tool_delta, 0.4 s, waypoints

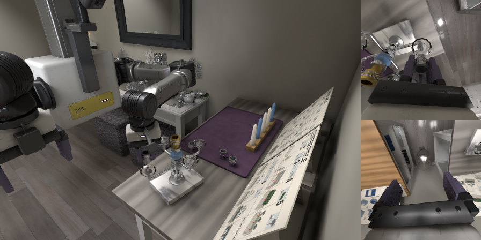R -282 261 297, 0 100 0, 62 0 79, 94. L -116 398 500, -1 100 0, -98 -1 -20, 29. Base. Camera 593, -1 48 88, 100 2 0

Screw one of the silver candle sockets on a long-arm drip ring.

R500500500 L510499505501500499471
